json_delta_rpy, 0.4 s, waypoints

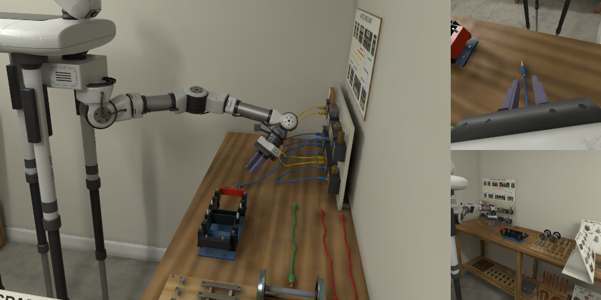R 769 136 69, -55 -32 -77, -52 86 1, 25. Base. Camera 892 -1310 717, -14 92 -37, 98 17 4

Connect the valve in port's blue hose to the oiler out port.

{"arm": {"position": {"x": -37.8, "y": -30.7, "z": -56.1}, "rotation": {"roll": 0.3, "pitch": 0.4, "yaw": -0.5}}, "base": {"forward": 0.2, "left": 0.0, "turn_left": 0.0}}
